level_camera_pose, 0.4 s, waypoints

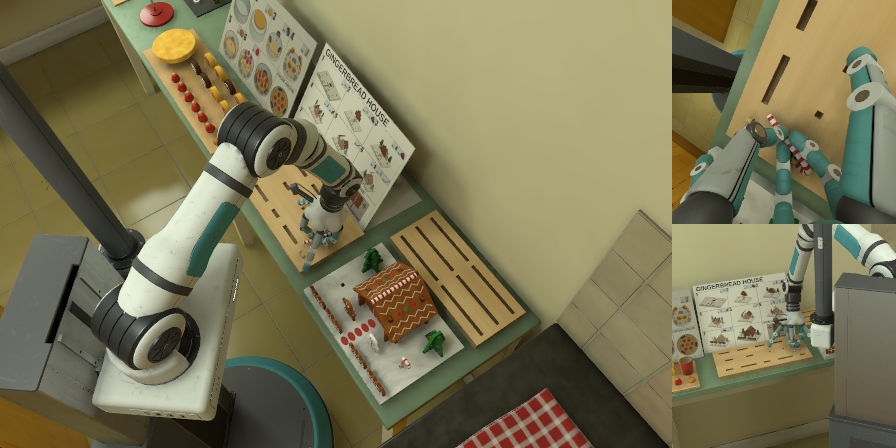R -132 1330 741, -34 94 -7, 94 34 8, 8, tips 0 -6 145, 100 -32 139, 9 10 146, -11 13 146, -100 -32 139. Base. Camera 1370, -5 86 50, 100 6 0
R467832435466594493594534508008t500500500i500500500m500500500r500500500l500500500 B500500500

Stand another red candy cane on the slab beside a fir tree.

R466831435466594493594534508000t500502499m495497498r504496498l501500500
